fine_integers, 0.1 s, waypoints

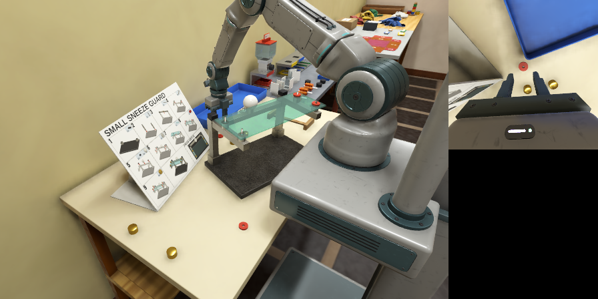R 615 -163 73, 0 0 -100, -23 -97 0, 41. Base. Camera -33 638 630, 51 -65 -56, -80 -61 -2
61491,-16308,7316,31163,-3662,51,4095,0,0,0

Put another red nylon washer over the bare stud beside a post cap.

61558,-16440,6404,31197,-3676,121,4095,-1,0,-10
